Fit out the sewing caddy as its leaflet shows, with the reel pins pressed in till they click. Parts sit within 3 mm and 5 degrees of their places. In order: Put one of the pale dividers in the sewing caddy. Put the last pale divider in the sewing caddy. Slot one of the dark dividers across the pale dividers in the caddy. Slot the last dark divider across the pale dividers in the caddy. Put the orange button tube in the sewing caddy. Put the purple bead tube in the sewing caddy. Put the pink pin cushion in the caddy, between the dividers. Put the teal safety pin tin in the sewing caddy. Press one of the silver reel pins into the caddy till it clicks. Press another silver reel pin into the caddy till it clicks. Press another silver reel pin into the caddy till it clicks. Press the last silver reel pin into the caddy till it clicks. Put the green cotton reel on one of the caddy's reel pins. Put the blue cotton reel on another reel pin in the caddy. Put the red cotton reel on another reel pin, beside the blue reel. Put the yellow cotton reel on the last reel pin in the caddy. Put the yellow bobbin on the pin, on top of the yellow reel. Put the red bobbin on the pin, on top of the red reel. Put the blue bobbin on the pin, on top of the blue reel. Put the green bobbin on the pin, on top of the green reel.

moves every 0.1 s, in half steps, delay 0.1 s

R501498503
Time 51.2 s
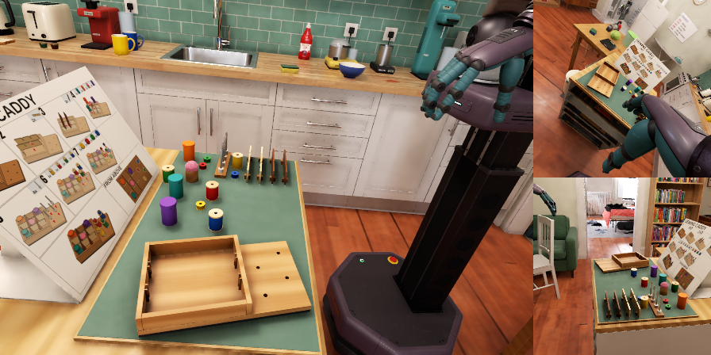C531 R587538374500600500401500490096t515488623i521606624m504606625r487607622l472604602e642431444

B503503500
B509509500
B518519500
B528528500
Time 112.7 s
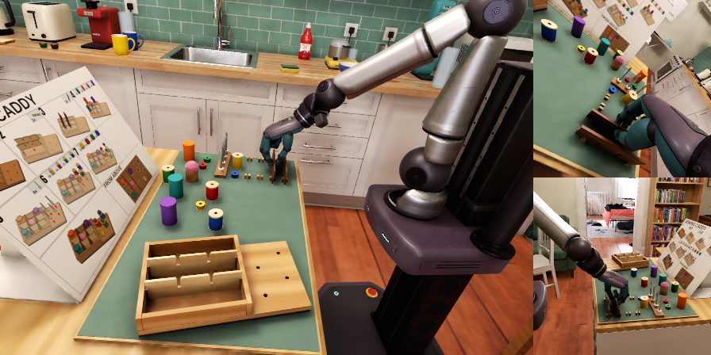C531 R514605444495600500400495502000t515538624i524553625m506553625r490540565l479539559e607501417

R502492501m499489494r500500497l501500497
R502482501r500500497
R502468501r500500497l500500498
R500456500r500500497l500500498
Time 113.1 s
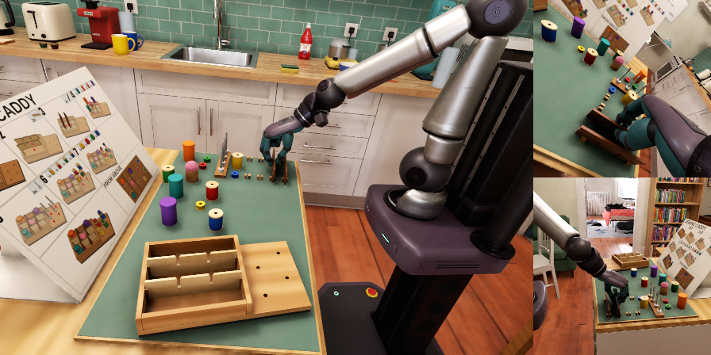C531 R514605444495600500400495502000t515539623i524553625m506553625r490540561l480539555e607501416

R498446495
R496442486t502518493i497491496m499490495r500501498l500501498
R492446477
R490456472
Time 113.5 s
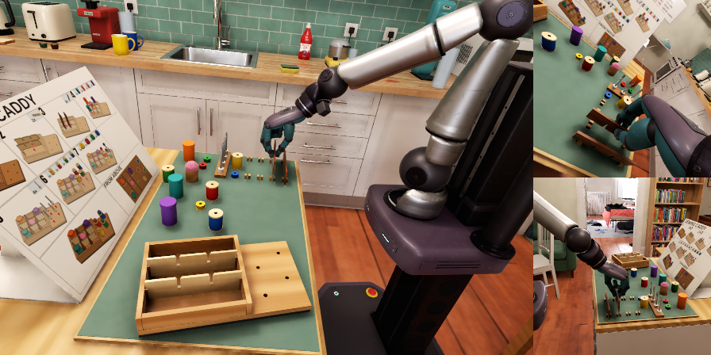C531 R514597443495600500400495502000t515539623i524553625m506553625r491540558l479539553e612501412

R491470475r499501499l500501499
hold
hold
Rr500502499l500501499
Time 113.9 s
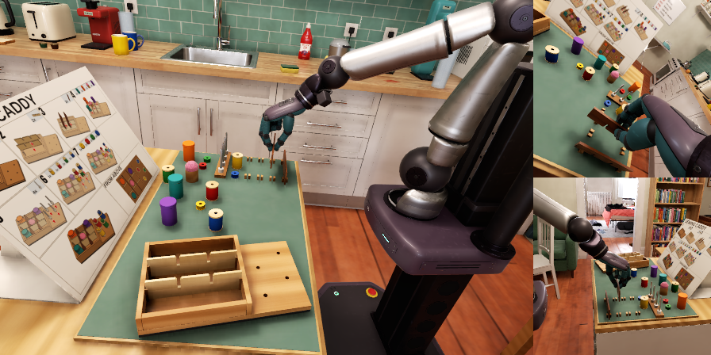C531 R512591439495600500400495502000t515539624i523553625m505552625r490541557l478541551e615502409

hold
hold
R494498481500498500500
R486498458500496500500
R474496430502494501500
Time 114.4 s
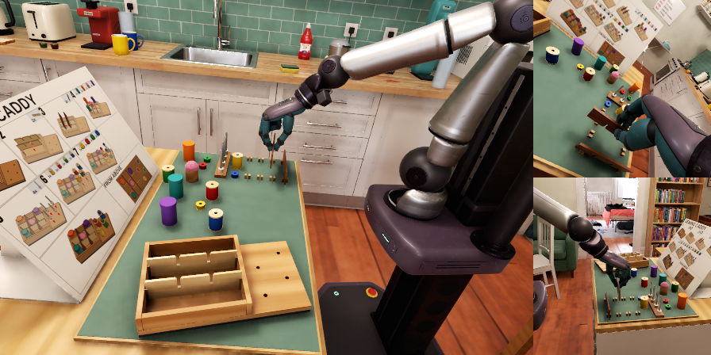C531 R512591438495600500400495502000t515539624i523553625m505552625r490543556l478542551e615502409

R467496410502492501500
R458496392502490501500
R453496380500490500500
R452496373500490500500
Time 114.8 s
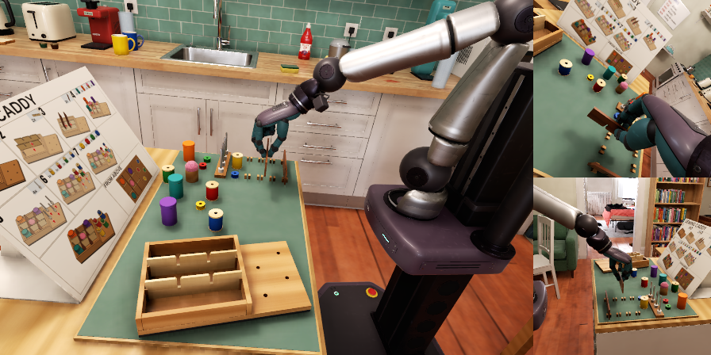C531 R507590425495600501400495498000t515539624i523553625m505552625r490543556l478542550e614501410

R452494370500490500500
R452494370502490501500
R450492369501490503500
R450492369499490502500e410506567
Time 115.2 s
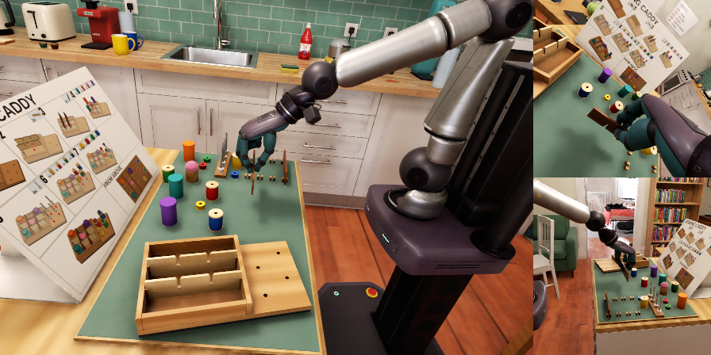C531 R499590404495600501400496492000t515539624i523553625m505552625r490543556l478542550e608501416

R450494369499490502500
R449494371499490502500
R449494371501490503500
R452494370502490501500
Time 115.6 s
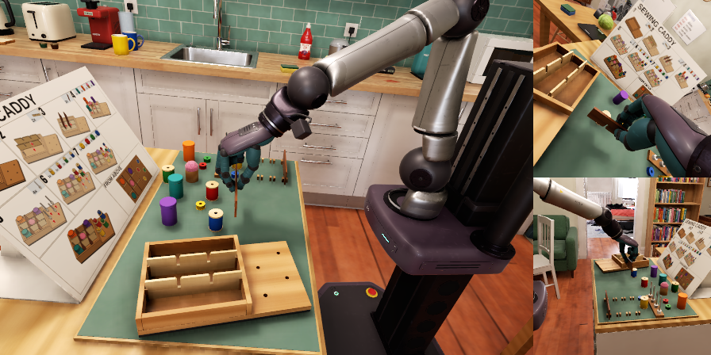C531 R491589383495600501401495486000t515539624i523553625m505552625r490543556l478542550e592502426

R453494371502490501500
R453494371502488501500t501518492
R452494373501488503500
R456494379501490503500e405544456
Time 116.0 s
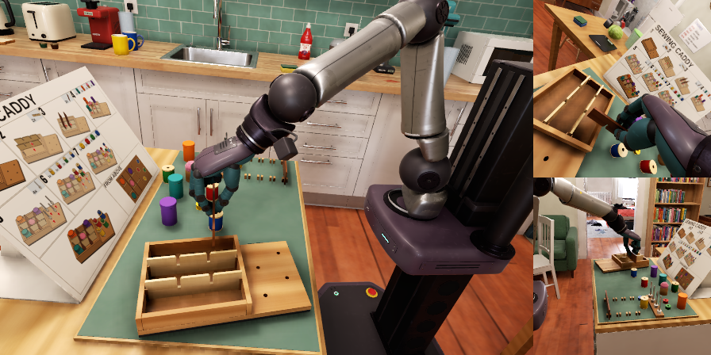C531 R483588361495600502402496480000t515539623i523553625m505552625r490543556l478542550e574507424

R461496391499492502500
R469500413500492500500
R477506433
R487506461
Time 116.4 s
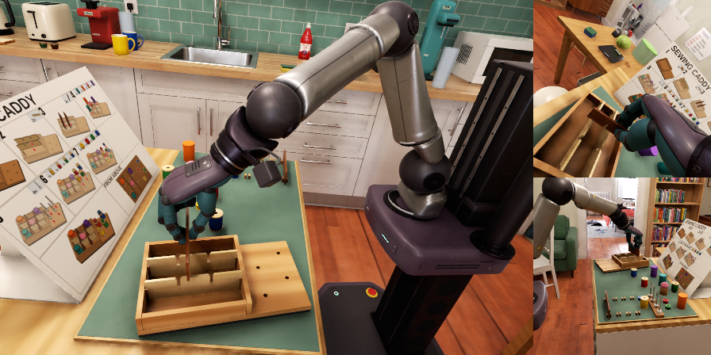C531 R475588343495600502403495475000t515539623i523553625m505552625r490543556l478542550e560514417

R494502481
hold
R502498501
hold
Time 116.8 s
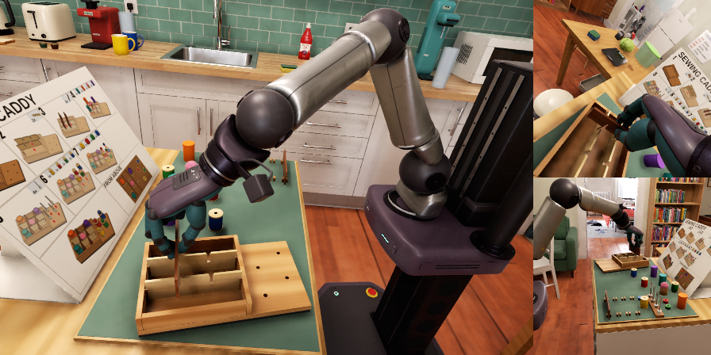C531 R474589337495600502404495473000t515539623i523553625m505552625r490543556l478542550e556516414

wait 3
R503496504
hold
hold
R501500503499500502500
R503506504498500504500
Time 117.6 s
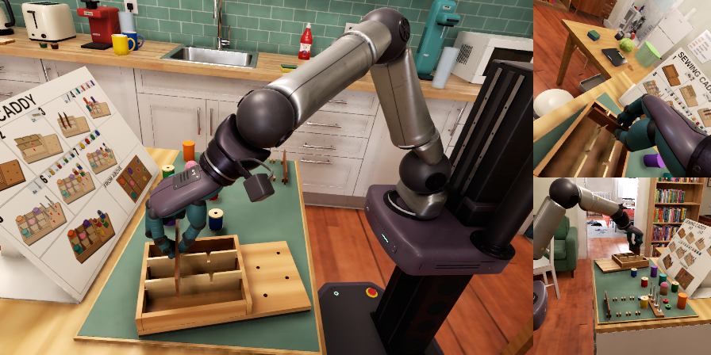C531 R474588337495600502404495473000t515539623i523553625m505552625r490543556l478542550e556516414

R503510504500500504500
R504512502
R502512501503500504500
R502514501
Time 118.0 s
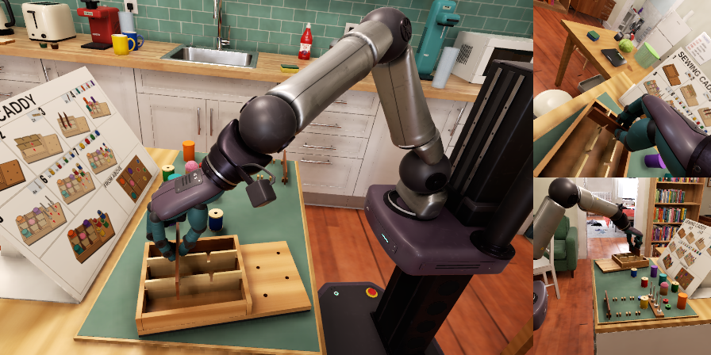C531 R474590338493600502404493473000t515539623i523553625m505552625r490543556l478542550e557516414

R501514503502500501500
R502514501
R502512501
R503510499
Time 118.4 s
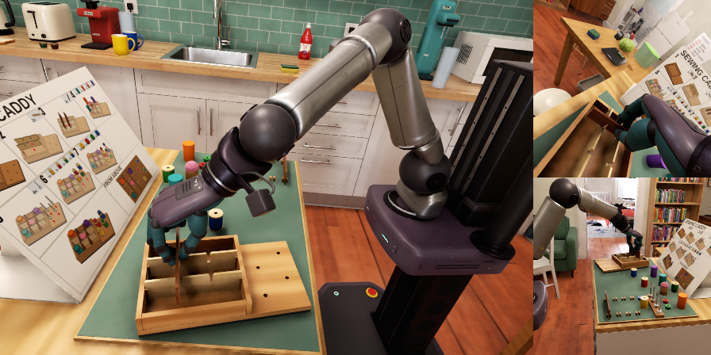C531 R473593338492600503404493473000t515539623i523553625m505552625r490543556l478542550e556516413

R504506497
R503506499496500500500
R502506501t500518493
R501506507494500499500
